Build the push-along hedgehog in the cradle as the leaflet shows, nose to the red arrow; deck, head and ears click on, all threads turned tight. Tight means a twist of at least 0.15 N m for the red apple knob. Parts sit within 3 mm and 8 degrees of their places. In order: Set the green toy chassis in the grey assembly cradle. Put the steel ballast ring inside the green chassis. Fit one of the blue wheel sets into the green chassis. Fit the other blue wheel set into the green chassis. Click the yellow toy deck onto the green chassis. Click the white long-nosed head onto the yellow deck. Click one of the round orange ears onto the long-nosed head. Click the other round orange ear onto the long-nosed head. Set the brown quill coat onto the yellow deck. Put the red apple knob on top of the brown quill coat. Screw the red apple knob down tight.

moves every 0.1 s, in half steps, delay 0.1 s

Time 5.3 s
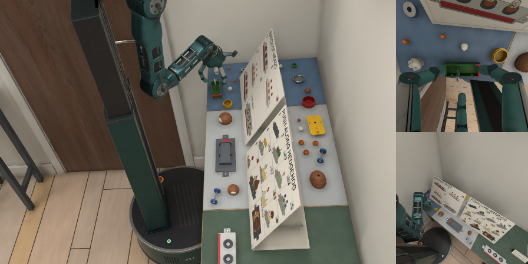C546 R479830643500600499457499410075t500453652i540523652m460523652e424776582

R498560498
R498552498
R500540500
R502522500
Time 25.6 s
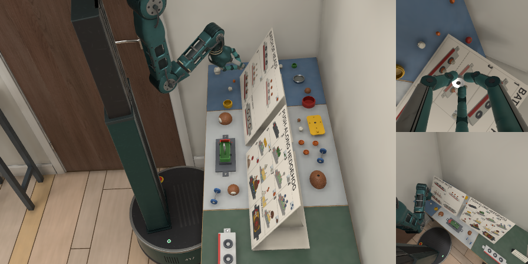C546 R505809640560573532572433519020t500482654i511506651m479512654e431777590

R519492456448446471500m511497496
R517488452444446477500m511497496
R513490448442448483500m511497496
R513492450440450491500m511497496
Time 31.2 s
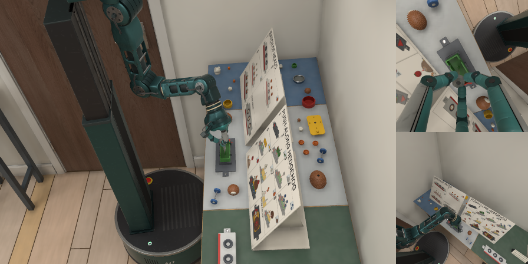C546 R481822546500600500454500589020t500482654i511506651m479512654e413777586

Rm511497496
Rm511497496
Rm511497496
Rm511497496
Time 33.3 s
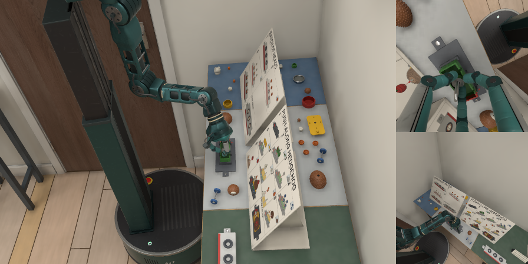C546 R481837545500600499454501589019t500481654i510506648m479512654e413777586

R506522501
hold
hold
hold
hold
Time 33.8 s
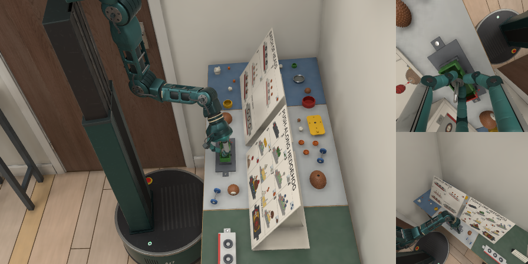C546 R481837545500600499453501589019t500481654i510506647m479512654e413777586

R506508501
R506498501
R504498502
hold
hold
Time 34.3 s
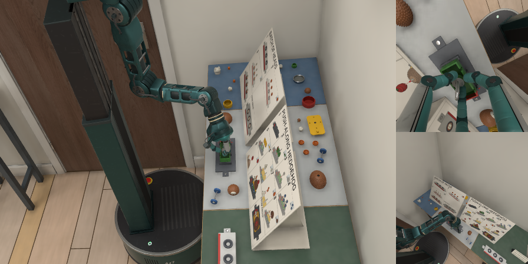C546 R482836545500600500453500589020t500481654i511506650m479512654e413777586

R500504500i499499500m509495497
R500508500
R500510502
R502510502
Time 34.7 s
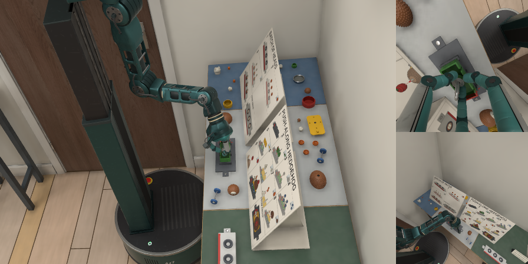C546 R481836545500600500453500589019t500481654i510506649m479512654e412777586

hold
hold
R502504502
R504502502
R504500502
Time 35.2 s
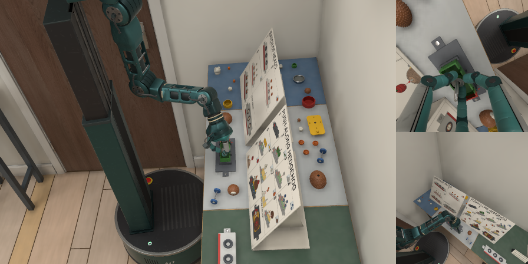C546 R481836545500600500453500589019t500481654i510506649m479512654e412777587

R506500503
hold
R504504502
R504508502
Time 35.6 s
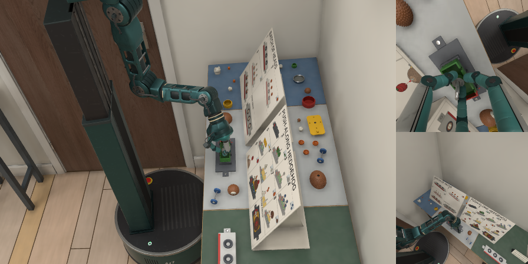C546 R482836546500600500453500589020t500481654i511506650m479512654e413777586

R504510504
R504510504m508496497
hold
hold
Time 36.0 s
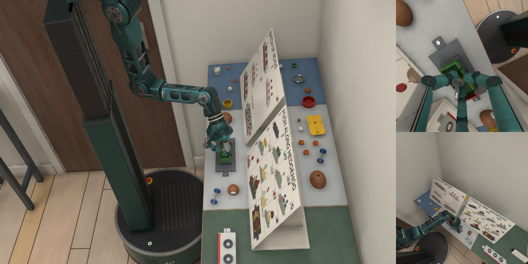C546 R481836546500600499453501588020t500481654i511506649m479512654e413777586

R504506502
R504502502
R504500500
R502500498
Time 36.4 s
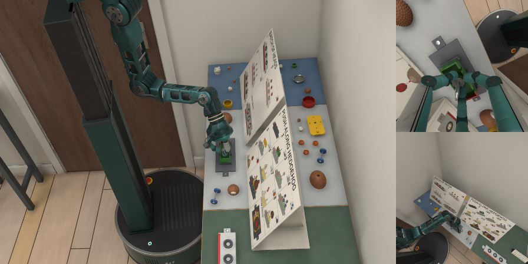C546 R482836546500600500453500588020t500481654i511506650m479512654e413777586

R502502498
R502504498
R502508500
R502510500
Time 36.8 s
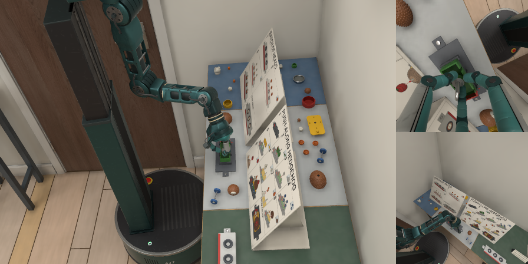C546 R482836545500600500453500589020t500481654i511506650m479512654e413777586

R502510500
hold
hold
R504504500
R504502500
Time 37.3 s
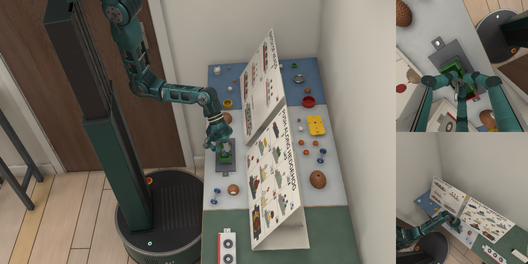C546 R481836545500600500454500589019t500481654i510506649m479512654e413777586

R504500500
R502500502
hold
R500504502
R500508502
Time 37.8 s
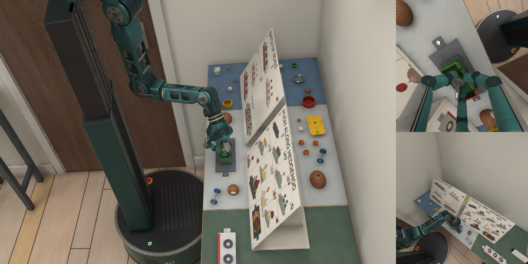C546 R482836545500600500453500589020t500481654i511506650m479512654e412777586

R500510502
R502510502
hold
hold
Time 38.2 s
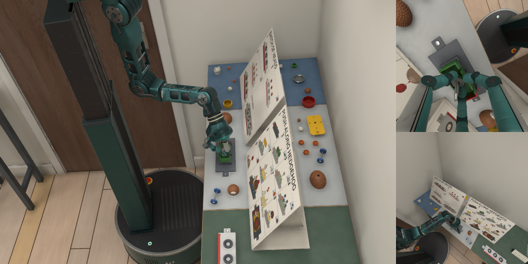C546 R481836545500600500453500589019t500481654i510506649m479512654e412777587

R504504502
R504502502
R506500499
R506500499
R506502499
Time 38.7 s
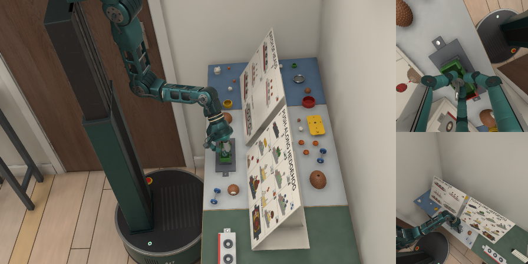C546 R482836545500600500453500589020t500481654i511506650m479512654e413777586

R504504500
R504508500
R504510500
R506510499
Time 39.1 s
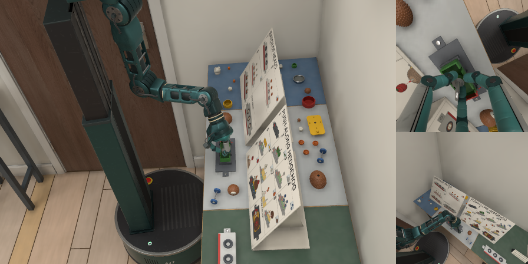C546 R482836545500600500453500589020t500481654i511506649m479512654e413777586

R506510499m509496497
hold
Rm509496497
Rm509496497
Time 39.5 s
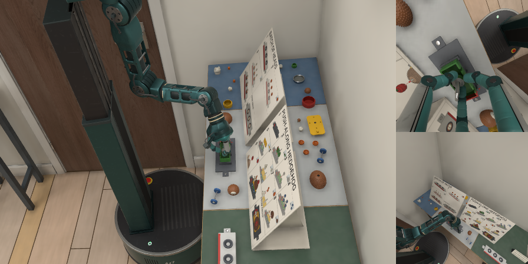C546 R482836545500600500453500589020t500481654i511506649m479512654e413777586

Rm509496497
Rm509496497
R506506499m509496497
R506502499m509496497
R504500502m509496497
R502500504m509497497
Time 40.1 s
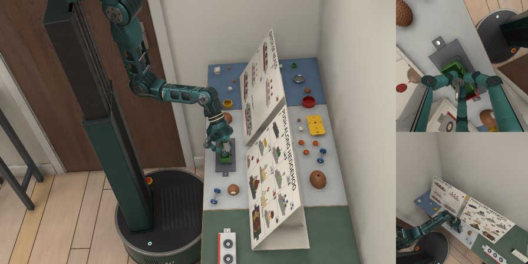C546 R482836545500600500454500589020t500481654i511506649m479512654e413777586

R502502504m509497496
R502504504m509497497
R502508504m509497497
R502510504m509497497
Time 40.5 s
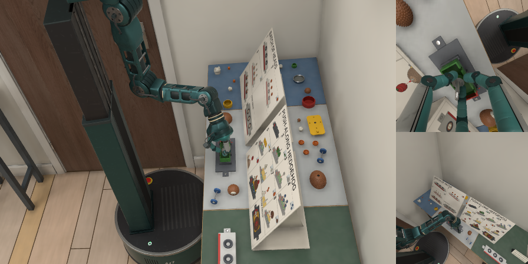C546 R482836545500600500454500589020t500481654i511506650m479512654e413777586

R502510504m509497497
Rm509496497
Rm509496497
Rm509496497
Rm509496497
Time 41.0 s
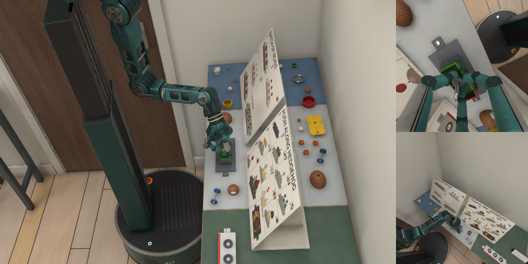C546 R481836545500600499453500588020t500481654i510506649m479512654e412777586

Rm509496497
Rm509496497
R504506504m509496497
R504502502m510496496
R504500500m510496497
R504500498m510497497
R504502498m509497496
R504504498m510497496
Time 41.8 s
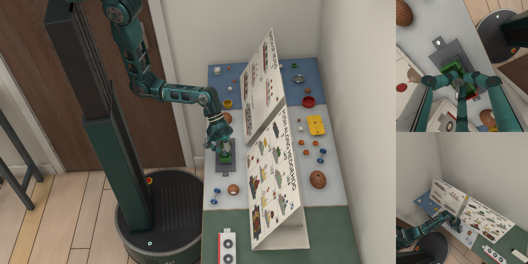C546 R482836545500600500453500589020t500481654i511506650m479512655e413777586

R504508500m509497496
R504510500m509497497
R504510500m509497497
Rt500506498m509497497
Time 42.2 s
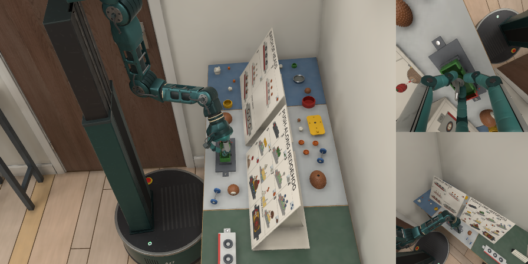C546 R481836545500600500453500589020t500481654i510506649m479512654e413777586

Rm510497497
Rm510497497
Rm510497497
Rm510496496
Rm510496496
R504506500m510497496
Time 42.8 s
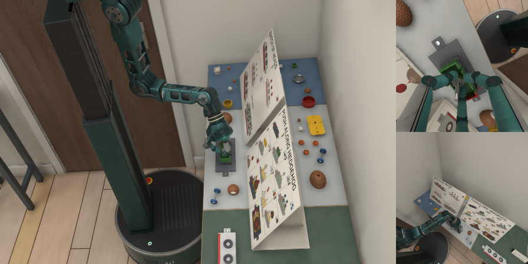C546 R481836545500600500454500589020t500481654i510506649m479512654e413777586

R504502500m509497496
R502498500m509497497
R502496500m509497497
R500496500m509497497
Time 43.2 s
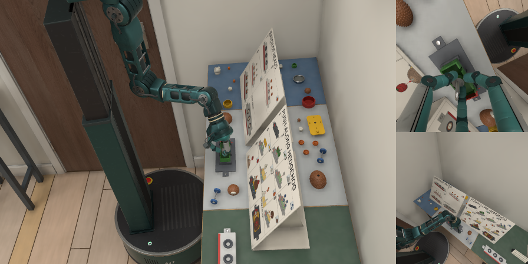C546 R482836545500600500454500589020t500481654i511506650m479512654e413777586

Rm510497497
Rm510497497
Rm510496497
Rt500506497i501501500
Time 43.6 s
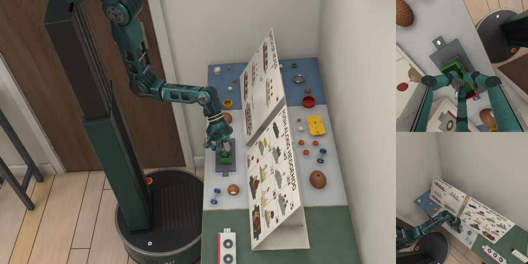C546 R482836545500600500454500589020t500481654i510506650m479512654e412777587

Rt500504498m505497498
hold
Ri501501500
Rm506497498
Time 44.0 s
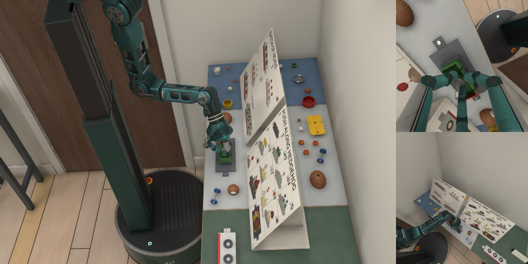C546 R482836545500600500453500589021t500481654i511507650m479512654e412777587

Ri501501500
Rt500502499m505497498
hold
hold
hold
